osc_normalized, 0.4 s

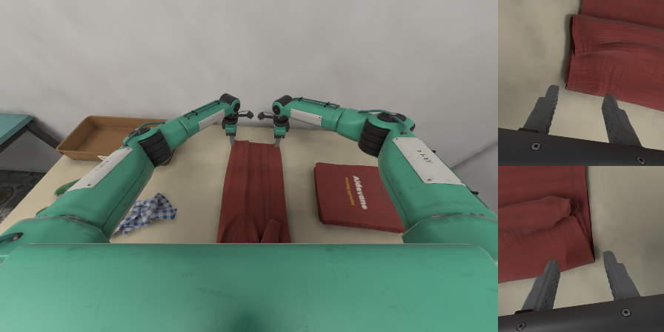R 732 -143 851, 1 0 -100, 100 -4 1, 50. L 749 85 847, 0 1 -100, -100 4 0, 50. Base. Head 0 55. Camera 130 0 1485, 57 0 -82, 0 -100 0

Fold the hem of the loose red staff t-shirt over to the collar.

[-0.010, -0.001, -0.040, 0.000, 0.070, -0.014, 0.09, 0.005, -0.020, -0.040, 0.001, 0.071, -0.014, 0.09, 0.000, 0.000, 0.000, 0.000, 0.000]
